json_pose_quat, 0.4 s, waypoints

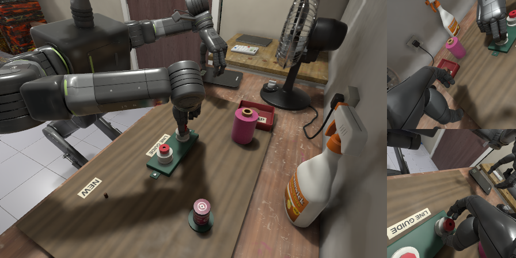R 509 -113 76, 0 0 -100, -46 89 0, 38, tips 15 21 124, 24 73 126, 6 73 125, -10 40 66, -22 39 59. L 480 149 147, 0 0 -100, -90 43 0, 57, tips 15 -10 124, 24 -83 125, 6 -83 125, -10 -40 66, -21 -39 59. Base. Camera 742 -508 459, -34 68 -65, 89 46 2
{"right": {"position": [0.509, -0.113, 0.076], "rotation": [0.002, -0.237, 0.972, 0.001], "gripper": 0.038, "thumb": [0.015, 0.021, 0.124], "index": [0.024, 0.073, 0.126], "middle": [0.006, 0.073, 0.125], "ring": [-0.010, 0.040, 0.066], "little": [-0.022, 0.039, 0.059]}, "left": {"position": [0.480, 0.149, 0.147], "rotation": [0.000, -0.535, 0.845, 0.001], "gripper": 0.057, "thumb": [0.015, -0.010, 0.124], "index": [0.024, -0.083, 0.125], "middle": [0.006, -0.083, 0.125], "ring": [-0.010, -0.040, 0.066], "little": [-0.021, -0.039, 0.059]}, "base": [0.000, 0.000, 0.000]}

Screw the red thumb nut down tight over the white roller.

{"right": {"position": [0.509, -0.113, 0.077], "rotation": [0.001, -0.544, 0.839, 0.000], "little": [-0.021, 0.039, 0.059]}, "left": {"position": [0.479, 0.150, 0.147], "rotation": [0.001, -0.535, 0.845, -0.001], "ring": [-0.010, -0.040, 0.065]}, "base": [-0.001, 0.000, 0.000]}
